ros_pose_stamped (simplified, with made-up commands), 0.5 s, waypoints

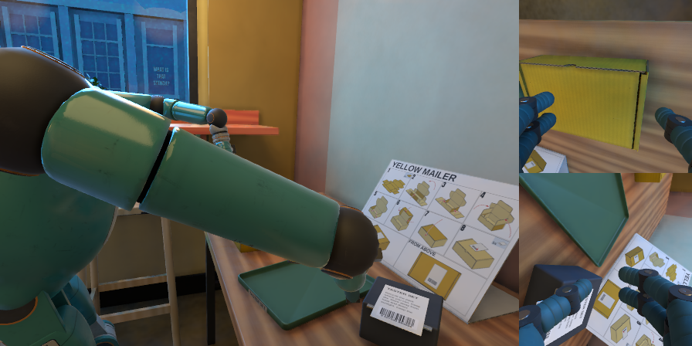R 459 -526 145, 66 52 -54, 26 52 81, 26, tips 0 -22 145, 12 21 147, -12 20 147. L 496 59 160, 8 -32 -95, 24 93 -29, 100, tips 0 59 146, 12 -58 147, -12 -58 147. Base. Camera 84 -851 401, 49 85 -20, 87 -50 3
right_pose: {position: {x: 0.4588, y: -0.5258, z: 0.1448}, orientation: {x: 0.282, y: 0.832, z: 0.401, w: 0.260}}
right_gripper: {position: 0.0257}
right_thumb: {thumb_x: 0.0000, thumb_y: -0.0221, thumb_z: 0.1453}
right_index: {index_x: 0.0115, index_y: 0.0209, index_z: 0.1467}
right_middle: {middle_x: -0.0115, middle_y: 0.0205, middle_z: 0.1467}
left_pose: {position: {x: 0.4958, y: 0.0588, z: 0.1599}, orientation: {x: 0.112, y: 0.980, z: -0.155, w: 0.059}}
left_gripper: {position: 0.0997}
left_thumb: {thumb_x: 0.0000, thumb_y: 0.0588, thumb_z: 0.1456}
left_index: {index_x: 0.0115, index_y: -0.0582, index_z: 0.1467}
left_middle: {middle_x: -0.0115, middle_y: -0.0578, middle_z: 0.1468}
base: {forward: 0.0000, left: 0.0000, turn_left: 0.000}

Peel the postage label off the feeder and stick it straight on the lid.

right_pose: {position: {x: 0.4384, y: -0.6164, z: 0.1357}, orientation: {x: 0.443, y: 0.742, z: 0.424, w: 0.272}}
right_gripper: {position: 0.0256}
right_thumb: {thumb_x: 0.0000, thumb_y: -0.0224, thumb_z: 0.1450}
right_index: {index_x: 0.0115, index_y: 0.0210, index_z: 0.1469}
right_middle: {middle_x: -0.0115, middle_y: 0.0207, middle_z: 0.1469}
left_pose: {position: {x: 0.5093, y: 0.0588, z: 0.1596}, orientation: {x: 0.294, y: 0.934, z: -0.182, w: 0.093}}
left_gripper: {position: 0.1003}
left_thumb: {thumb_x: 0.0000, thumb_y: 0.0591, thumb_z: 0.1456}
left_index: {index_x: 0.0115, index_y: -0.0585, index_z: 0.1466}
left_middle: {middle_x: -0.0115, middle_y: -0.0584, middle_z: 0.1467}
base: {forward: -0.0001, left: 0.0001, turn_left: 0.000}
